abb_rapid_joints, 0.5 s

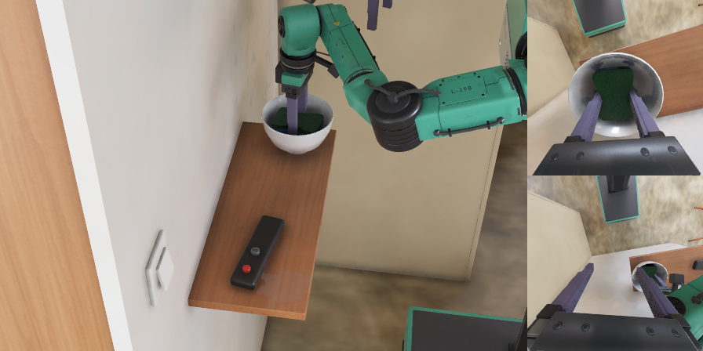R joints 116 47 -93 104 -69 101 -105, 362 -106 1203, 0 0 -100, 27 96 0, 80. L joints 72 15 -76 84 71 -96 55, 505 12 1007, 0 0 -100, 18 98 0, 47. Torso joints 864. Camera 331 1321 2027, 14 -74 -66, -99 -17 -2
T_ROB_R: MoveAbsJ [116.2,46.6,-93.1,104.4,-68.6,100.8,-105.2], vmax, fine, tool0;
T_ROB_R: g_MoveTo 80.0;
T_ROB_L: MoveAbsJ [71.6,14.9,-76.2,83.6,71.2,-96.4,55.2], vmax, fine, tool0;
T_ROB_L: g_MoveTo 47.4;
Set_torso [864.4];

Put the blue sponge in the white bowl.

T_ROB_L: MoveAbsJ [71.0,14.9,-76.5,83.5,70.5,-95.7,55.1], vmax, fine, tool0;
T_ROB_L: g_MoveTo 45.9;
